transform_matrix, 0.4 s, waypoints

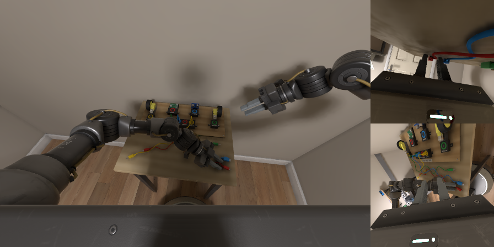R 482 -245 1018, 8 70 -71, -9 -70 -71, 25. L 333 -157 816, -30 -76 -58, 93 -37 0, 24. Base. Head 0 54. Camera 124 0 1423, 59 0 -81, 0 -100 0
right matrix: 0.993 -0.088 0.083 0.482 -0.121 -0.703 0.701 -0.245 -0.003 -0.705 -0.709 1.018; gripper: 0.025
left matrix: 0.215 0.930 -0.298 0.333 0.535 -0.368 -0.761 -0.157 -0.817 0.005 -0.576 0.816; gripper: 0.024
base: 0.000 0.000 0.000
head: 0.000 0.944

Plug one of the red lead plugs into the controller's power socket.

right matrix: 0.993 -0.088 0.083 0.482 -0.121 -0.703 0.701 -0.245 -0.003 -0.706 -0.708 1.018
left matrix: 0.259 0.896 -0.361 0.323 0.517 -0.444 -0.732 -0.180 -0.816 0.003 -0.578 0.814; gripper: 0.000
